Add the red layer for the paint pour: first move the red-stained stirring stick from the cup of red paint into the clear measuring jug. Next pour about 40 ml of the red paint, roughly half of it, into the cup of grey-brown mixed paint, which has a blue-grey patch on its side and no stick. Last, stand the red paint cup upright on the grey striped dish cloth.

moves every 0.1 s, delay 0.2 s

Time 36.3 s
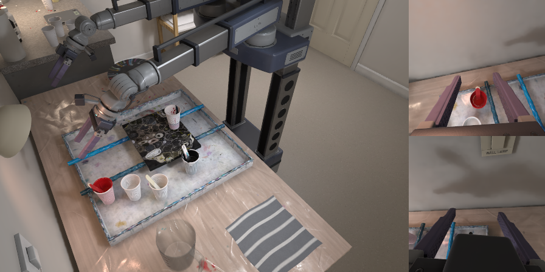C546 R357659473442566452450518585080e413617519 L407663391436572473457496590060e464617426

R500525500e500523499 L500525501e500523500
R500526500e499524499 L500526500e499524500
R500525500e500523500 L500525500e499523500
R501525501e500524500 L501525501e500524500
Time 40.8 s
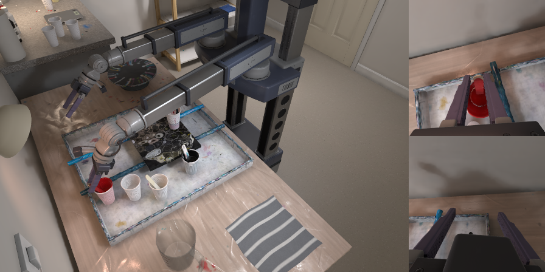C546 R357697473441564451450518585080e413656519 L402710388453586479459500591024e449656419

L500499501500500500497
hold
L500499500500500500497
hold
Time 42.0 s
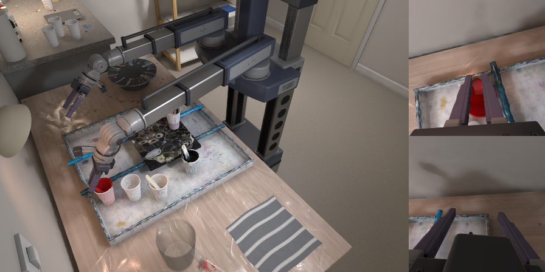C546 R357697473441564451450518585080e413656519 L402710388453586479459500591018e449656419

hold
L501498501
hold
hold
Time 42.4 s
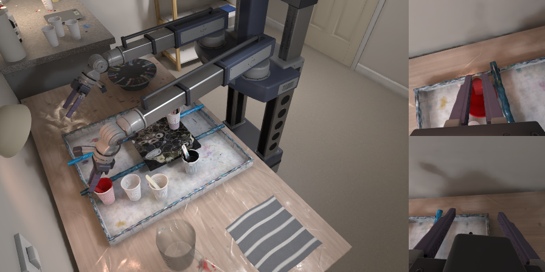C546 R357697473441564451450518585080e413656519 L402710388453586479459500591018e449656419

hold
R500497500 L500497501
R500493500e500494500 L500493501e500494500
R500486501e500488500 L500486501e500488500
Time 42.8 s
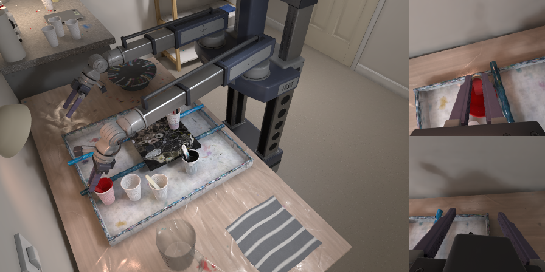C546 R357697473441564451450518585080e413656519 L402710388453586479459500591018e450656419

R501479501e501481501 L501479500e501481500
R501472501e502477501 L501472500e503477501
R501468501e503476502 L501467500e505476502
R500469501e502476502 L500468501500500500500e504476503
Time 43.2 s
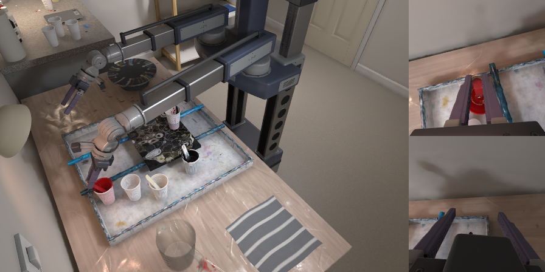C546 R357691473441564451450518585080e413652519 L402705388453586479459500591018e449652419

R500470501e501477501 L500469501e502477502
R500472500e500476500 L500471501e501476501
R501472500e501477500 L500471501e501477501
R501471500e501476500 L501470501e501476501
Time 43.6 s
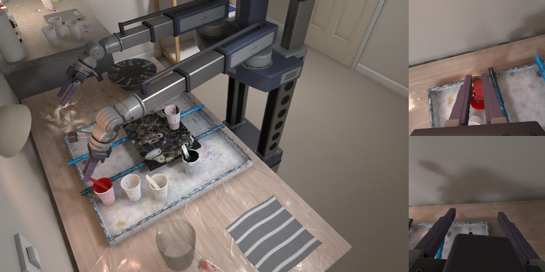C546 R357680473440563451450518585080e414642520 L402694388451585478459500591018e450642420

R501471501e501476500 L501470501e501476501
R500473501e500477500 L501471501e500477500
R500473501e500476500 L500471500e500476500
R500473501e500476500 L500472500e500476500
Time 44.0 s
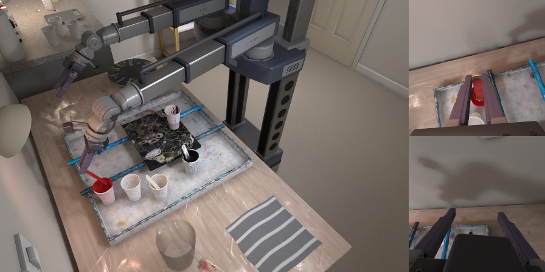C546 R357670473440563451450518585080e414632520 L402684388451585478459500591018e451632420

R501475501e499476499 L500474501e498476499
R501481501e498480498 L501480501e497480499
R500490500e499489498 L500489501e498489499
R500497500
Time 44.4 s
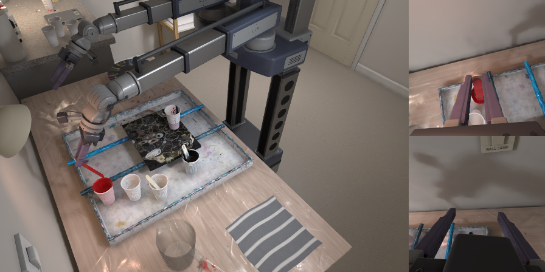C546 R357661473440564451450518585080e414622520 L402674388452585479459500591018e450622420

hold
L501499500
hold
hold
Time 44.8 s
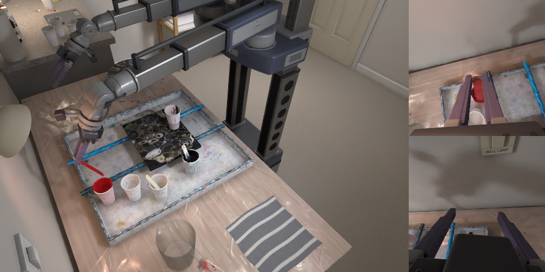C546 R357660473441564452450518585080e413619519 L402673388453586479459500591018e449619419

hold
hold
hold
hold
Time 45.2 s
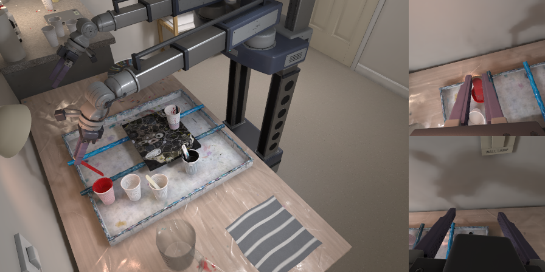C546 R357659473441564451450518585080e413619519 L402673388453586479459500591018e450619419

hold
hold
hold
hold
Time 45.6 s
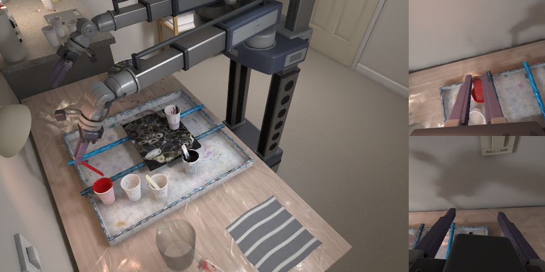C546 R357659473441564451450518585080e413619519 L402673388453586479459500591018e450619419

hold
L505498497
L511498492
L523498484500501500500
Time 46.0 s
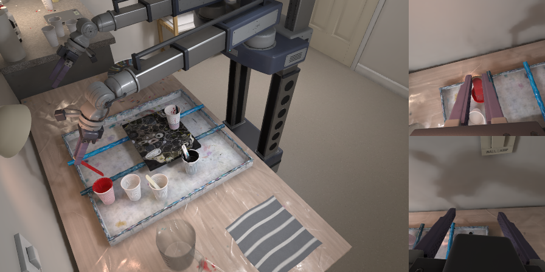C546 R357659473441564451450518585080e413619519 L402673388453586479459500591018e450619419

L533498477
L542498470500502500500
L548499467
L551499466500502500500
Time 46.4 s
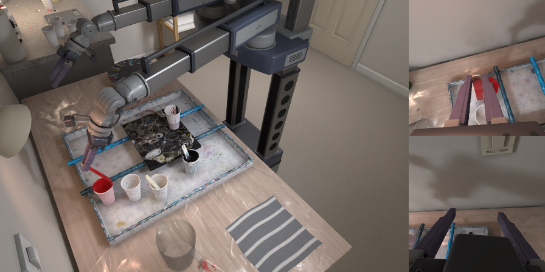C546 R357659473441564451450518585080e413619519 L413673381453586479460500591018e457619414

L551498466500502500500
L551499466
L552499465500502500500
L551499465
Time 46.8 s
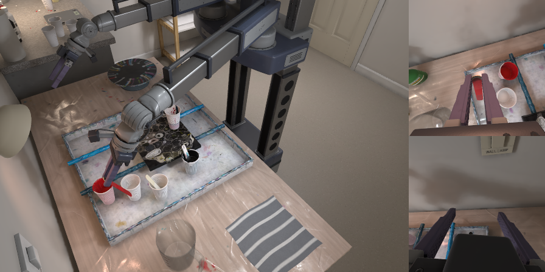C546 R357659473441564451450518585080e413619519 L433673367452585481462500593018e474619402

L551499465500502500500
L551499466
L550499467500502499500
L546498471
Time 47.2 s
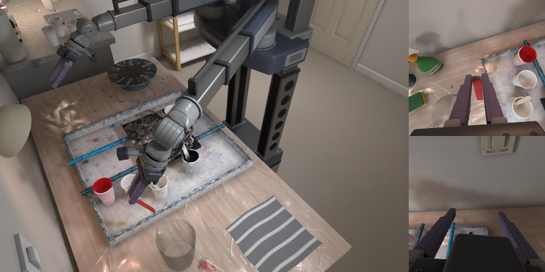C546 R357659473441564451450518585080e413619519 L454673352451585482465499594018e492619388

L541498475499501500500
L530498483
L518498490500501500500
L508499496
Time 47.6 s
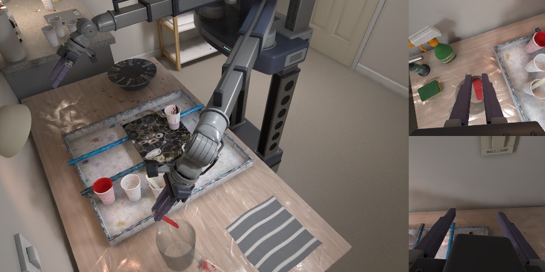C546 R357659473441564451450518585080e413619519 L472673341451585482466500594018e509619376

hold
hold
hold
hold
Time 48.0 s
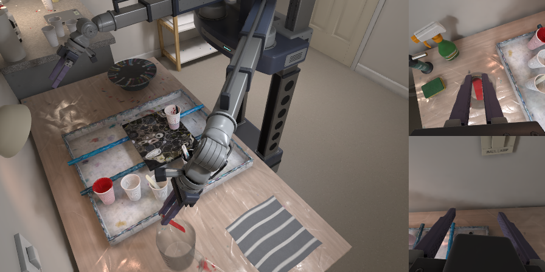C546 R357659473441564451450518585080e413619519 L475673339451585483467500594018e513619373

hold
hold
L499498501
hold
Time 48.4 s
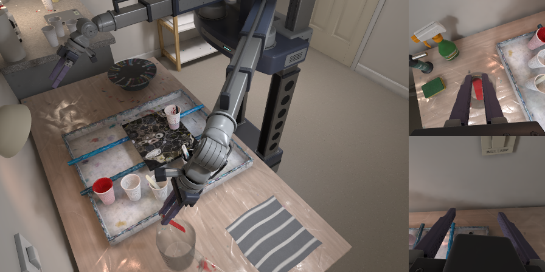C546 R357659473441564451450518585080e413619519 L475673339451586483467500594018e513619373

hold
hold
R500500501 L500500501
R500504501e500506500 L500505501e500506500
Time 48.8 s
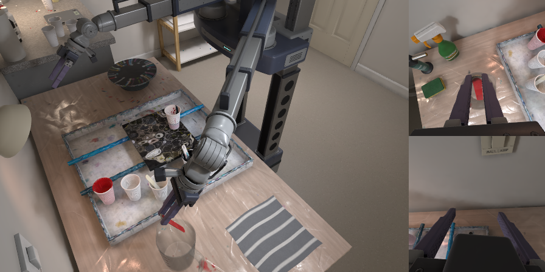C546 R357659473441564451450518585080e413619519 L474673339451585483467500594018e513619373

R500511501e500513500 L500511501e500513500
R500519501e500519500 L500518501e499519500
R500524501e499523499 L500524501e498523500
R500529501e498524498 L500529501e496524499
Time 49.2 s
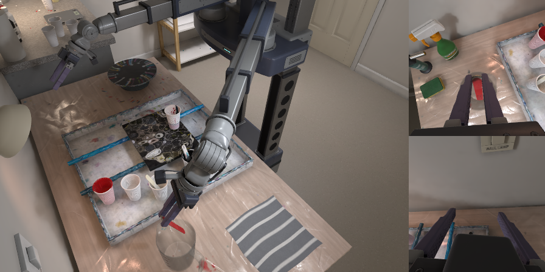C546 R357663473441564451450518585080e413621519 L474676339451586483467500594018e512621373

R500529501e498524498 L500529501e497524499
R500528501e499524498 L500528501e498524499
R501526501e500524500 L500526501e500524500
R501526501e500524500 L500527501e500524500
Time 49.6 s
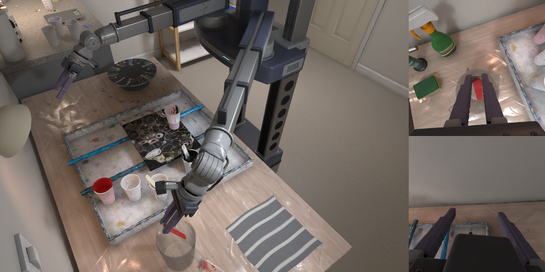C546 R357674473442566452450518585080e413631519 L474687339453586484467500594018e512631373

R500526501e500524499 L501527501e499524500
R500526501e499523499 L501527501e499523500
R500525501e500523500 L500526501e500523500
R500525501e500524500 L500526501e500524500
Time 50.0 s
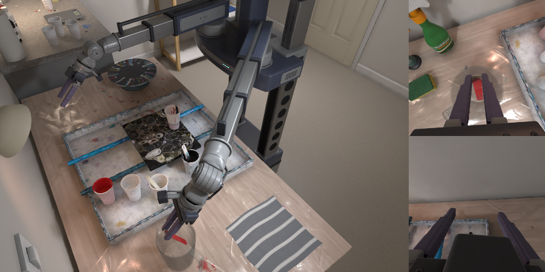C546 R357684473442566452450518585080e413641519 L475697339453587484467500594018e512641373

R500525501e500524500 L500526501e500524500
R500523501e501524500 L500524501e501524500
R500518501e502523502 L500519501e503523501
R500511501e502515501 L500512501e503515501
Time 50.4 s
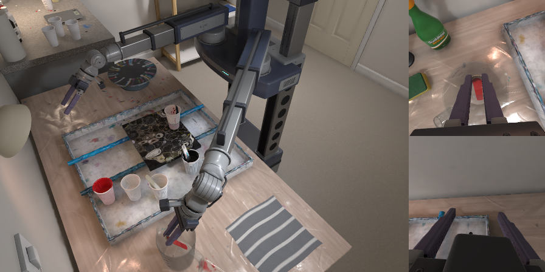C546 R357693473441565452450518585080e413651519 L474707339452586484467500594018e512651373

hold
hold
hold
hold
